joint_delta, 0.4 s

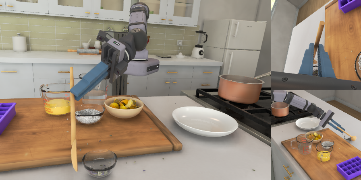R joints 63 56 61 -78 31 -24, 278 -728 148, -12 -87 -48, -42 48 -77, 10. Torso joints 847. Camera 630 -1089 303, -44 85 -27, 88 48 6

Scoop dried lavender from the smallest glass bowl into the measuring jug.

R495507513468501541490
